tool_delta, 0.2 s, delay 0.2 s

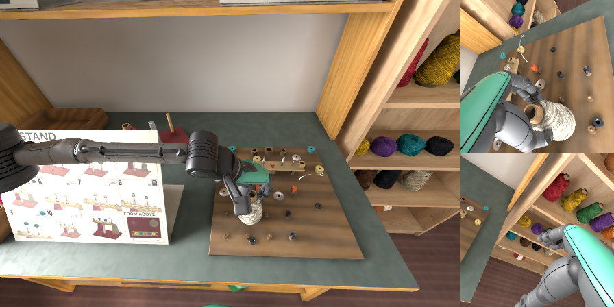R 428 72 139, -1 100 0, 21 0 98, 96, tips 15 -12 123, 21 106 124, 4 106 125, -13 107 122, -28 104 102. L 47 408 254, -1 100 0, -88 -1 -47, 43, tips 15 -15 124, 24 -73 125, 6 -74 125, -9 -40 59, -21 -39 53. Base. Head 12 39. Camera 508, -1 70 72, 100 2 0

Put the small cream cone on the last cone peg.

R500500500t500500500i500500500r500500500 L498501469500500500485t501486498i499506499m500508498r499498498l500499499 B500500500 E501500
